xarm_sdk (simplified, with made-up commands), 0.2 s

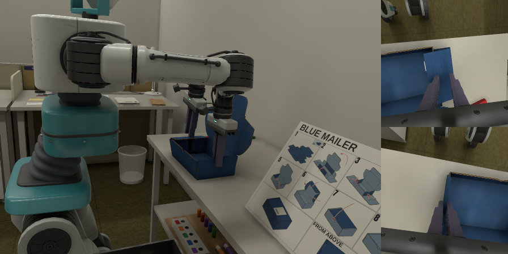R 491 -37 59, 0 -1 -100, -2 100 -1, 8. L 487 208 96, 0 17 -99, -2 98 17, 26. Base. Camera -11 -870 447, 41 87 -27, 91 -40 8
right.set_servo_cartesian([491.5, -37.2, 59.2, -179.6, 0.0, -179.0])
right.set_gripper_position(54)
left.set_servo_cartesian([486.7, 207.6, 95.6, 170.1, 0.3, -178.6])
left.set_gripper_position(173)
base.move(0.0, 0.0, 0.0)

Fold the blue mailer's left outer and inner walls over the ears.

right.set_servo_cartesian([491.5, -37.0, 58.2, -179.4, 0.0, -179.0])
right.set_gripper_position(35)
left.set_servo_cartesian([486.3, 209.6, 82.6, 170.1, 0.2, -178.6])
base.move(-0.1, -0.1, 0.0)
